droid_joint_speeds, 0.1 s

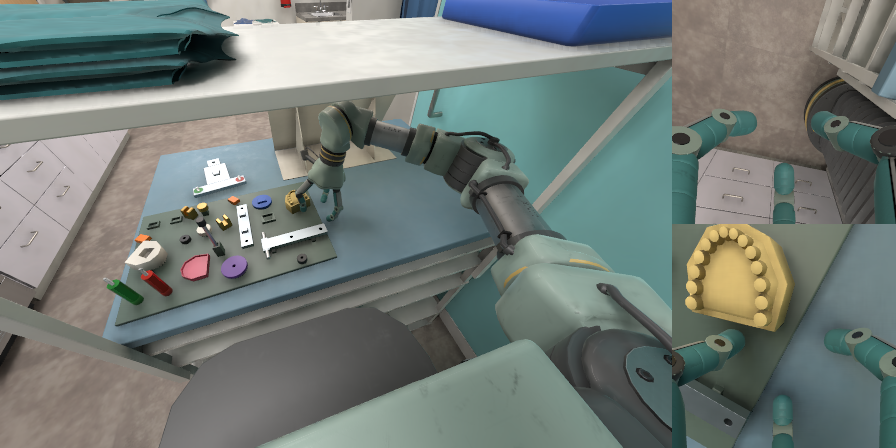R joints 83 32 -78 87 -121 103 -66, 554 -117 22, 1 25 -97, -3 -97 -25, 70, tips 0 -43 147, 38 22 147, -37 20 147. L joints 131 92 -102 111 -150 159 -92, 302 520 156, 0 0 -100, 72 -70 0, 50, tips 0 33 147, 29 -16 147, -29 -16 147. Torso joints 303. Base. Head -18 48. Camera 100 -22 466, 64 -20 -74, -30 -95 0

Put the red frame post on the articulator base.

[0.00, 0.01, 0.00, -0.02, 0.01, 0.00, -0.02, 0.50, 0.000, 0.000, 0.000, 0.000, 0.000, 0.000, 0.000, 0.000, 0.000, 0.00, 0.00, 0.00, 0.00, 0.00, 0.00, 0.00, 0.65, 0.000, 0.000, 0.000, 0.000, 0.000, 0.000, 0.000, 0.000, 0.000, 0.000, 0.000, 0.000, 0.00, 0.00, 0.00]
